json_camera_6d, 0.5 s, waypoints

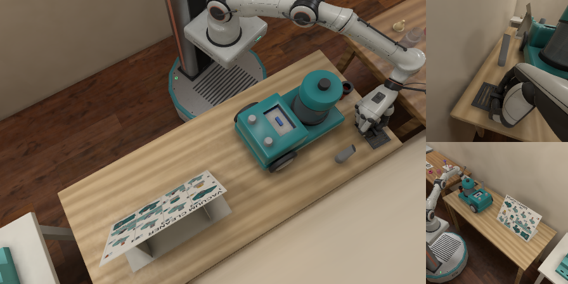R 654 -38 1184, 24 67 70, -89 45 -12, 7, tips 25 46 154, 25 87 156, 9 62 105, -14 57 94, -30 55 84. Base. Camera 1133, -4 -34 -94
{"arm": {"position": [0.654, -0.038, 1.184], "rotation": [0.393, 0.591, -0.704, -0.886, 0.447, -0.119], "gripper": 0.007, "thumb": [0.025, 0.046, 0.154], "index": [0.025, 0.087, 0.156], "middle": [0.009, 0.062, 0.105], "ring": [-0.014, 0.057, 0.094], "little": [-0.030, 0.055, 0.084]}, "base": [0.000, 0.000, 0.000]}

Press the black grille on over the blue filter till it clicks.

{"arm": {"position": [0.654, -0.038, 1.185], "rotation": [0.393, 0.592, -0.704, -0.886, 0.448, -0.119], "gripper": 0.001, "thumb": [0.024, 0.047, 0.155], "index": [0.026, 0.078, 0.157], "middle": [0.009, 0.062, 0.105], "ring": [-0.014, 0.057, 0.094], "little": [-0.030, 0.055, 0.085]}, "base": [0.000, 0.000, 0.000]}
